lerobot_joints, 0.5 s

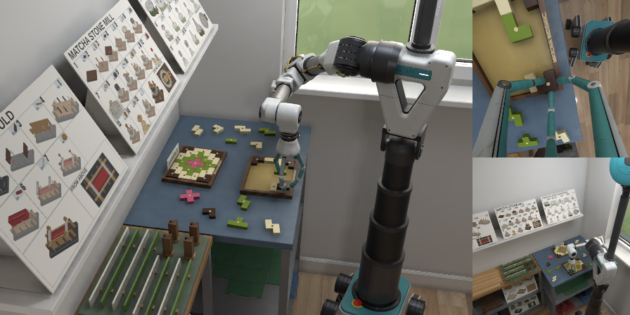R joints -53 40 35 138 -129 93 127, 150 -362 923, 0 0 -100, 46 89 0, 27, tips 0 -20 199, 18 9 199, -17 10 199. Torso joints 521. Base. Camera 1787 285 2198, -74 -39 -55, -46 89 0
{"j1.pos": -53.3, "j2.pos": 39.6, "j3.pos": 35.1, "j4.pos": 137.7, "j5.pos": -129.4, "j6.pos": 92.7, "j7.pos": 127.4, "grip.pos": 15, "thumb_x.pos": 0.0, "thumb_y.pos": -20.5, "thumb_z.pos": 198.9, "index_x.pos": 17.6, "index_y.pos": 9.3, "index_z.pos": 199.5, "middle_x.pos": -16.6, "middle_y.pos": 9.7, "middle_z.pos": 199.4, "t1.pos": 521.4, "forward.pos": 0.0, "left.pos": 0.0, "turn_left.pos": 0.0}

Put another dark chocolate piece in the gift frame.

{"j1.pos": -52.5, "j2.pos": 39.0, "j3.pos": 33.6, "j4.pos": 136.2, "j5.pos": -130.1, "j6.pos": 91.8, "j7.pos": 127.4, "grip.pos": 7, "thumb_x.pos": 0.0, "thumb_y.pos": -17.7, "thumb_z.pos": 198.3, "index_x.pos": 15.2, "index_y.pos": 7.0, "index_z.pos": 198.9, "middle_x.pos": -12.6, "middle_y.pos": 7.4, "middle_z.pos": 198.5, "t1.pos": 521.4, "forward.pos": 0.0, "left.pos": -0.1, "turn_left.pos": 0.0}
